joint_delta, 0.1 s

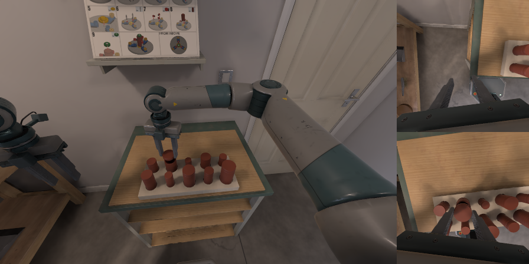R joints 95 7 -91 95 -85 89 -76, 542 84 147, 0 0 -100, -26 -96 0, 54. L joints 112 78 -102 127 -81 94 -120, 434 422 182, 0 0 -100, 19 -98 0, 56. Torso joints 718. Base. Camera 140 -6 594, 77 -8 -64, -10 -99 0

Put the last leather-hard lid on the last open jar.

R489501492499488492498498 B500500500
